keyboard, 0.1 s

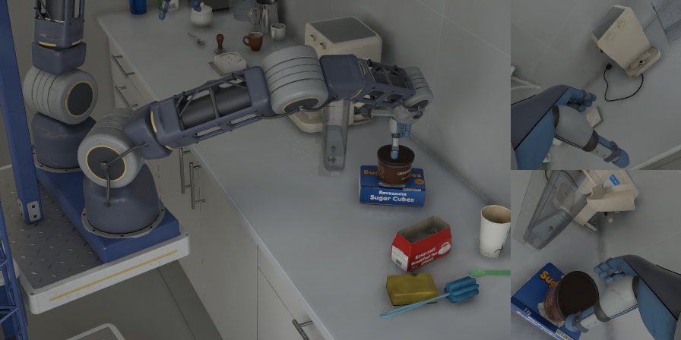R 311 929 1548, -2 100 1, 18 -1 98, 75, tips 13 -4 104, 18 83 105, 4 84 105, -11 84 102. L -185 767 1911, 0 100 0, -84 0 -55, 81, tips 13 10 103, 18 -89 104, 3 -89 105, -11 -90 102. Camera 1067, 0 54 84, 100 0 0

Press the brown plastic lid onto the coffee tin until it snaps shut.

R> x9 thumb -1 -2 0 index -1 -6 0 middle -1 -6 0 ring 0 -7 0
